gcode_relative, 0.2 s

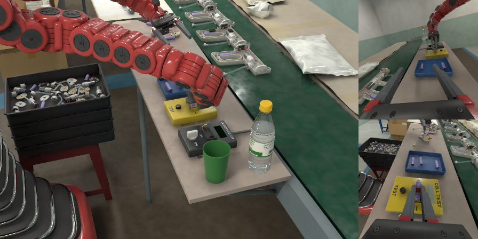R 634 -185 63, 0 78 -63, 100 0 0, 12. L 687 130 119, 22 -96 -19, -97 -20 -12, 80. Camera 251 -1324 862, 23 77 -59, 95 -30 -2

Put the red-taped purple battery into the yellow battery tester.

T1 G91 G1 X0.3 Y1.1 Z-1.4 A-3.4 B0.3 C0.0 S0.0
T2 G91 G1 X0.0 Y-0.2 Z0.0
